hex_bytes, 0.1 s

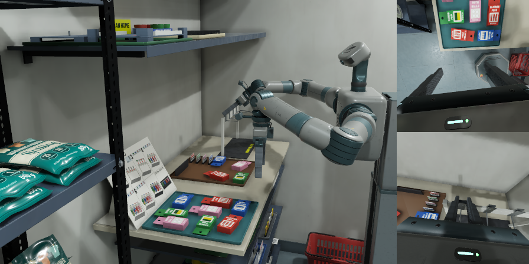R 158 518 2342, -73 64 24, 32 0 95, 24. L 225 520 1381, 0 100 0, 24 0 97, 128. Base. Camera 788, 0 26 96, 100 2 0

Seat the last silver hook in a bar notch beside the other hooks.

7FF802805800800800D87800800800800800800000800800800
